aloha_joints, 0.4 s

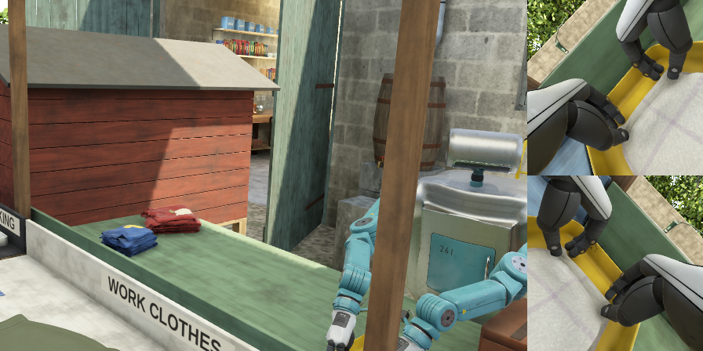R joints 86 -3 -71 27 49 -42 25, 763 -40 26, 12 6 -99, 97 20 13, 10, tips 15 34 124, 21 59 126, 4 60 126. L joints 86 0 -65 24 58 -40 7, 768 70 24, 11 -7 -99, -94 30 -13, 9, tips 15 -35 124, 21 -59 125, 4 -59 125. Torso joints 217. Base. Camera 1758 528 718, -75 -63 -20, -65 76 6
[1.497, -0.008, -1.142, 0.424, 1.016, -0.705, 0.115, 0.10, 0.015, -0.035, 0.124, 0.021, -0.059, 0.125, 0.004, -0.059, 0.125, 1.503, -0.055, -1.232, 0.474, 0.859, -0.735, 0.440, 0.11, 0.015, 0.034, 0.124, 0.021, 0.059, 0.126, 0.004, 0.060, 0.126, 0.217, 0.000, 0.000, 0.000]

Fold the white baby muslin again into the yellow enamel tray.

[1.499, 0.003, -1.147, 0.451, 1.002, -0.701, 0.138, 0.23, 0.015, -0.027, 0.124, 0.021, -0.063, 0.125, 0.004, -0.063, 0.126, 1.533, -0.027, -1.372, 0.515, 0.939, -0.704, 0.510, 0.19, 0.015, 0.030, 0.124, 0.021, 0.063, 0.125, 0.004, 0.064, 0.126, 0.217, 0.000, 0.000, 0.000]
